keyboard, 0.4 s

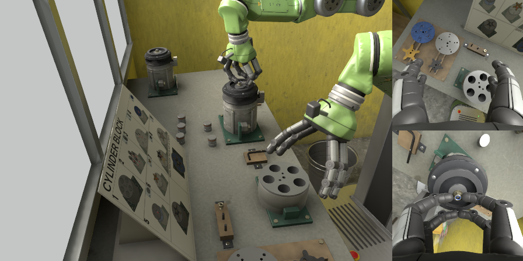R 124 459 929, 13 98 12, -67 0 74, 13, tips 19 -15 131, 18 14 131, -18 7 131, -18 -7 131. L 180 438 472, -49 84 -24, -48 -3 87, 126, tips 18 74 147, 18 -74 147, -18 -74 147, -18 74 147. Base. Camera 637, -4 57 82, 100 8 0

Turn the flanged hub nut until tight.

R> d3 s8 e24 x13 thumb 0 11 -6 index 0 -16 -8 middle 0 -10 -9 ring 0 11 -9
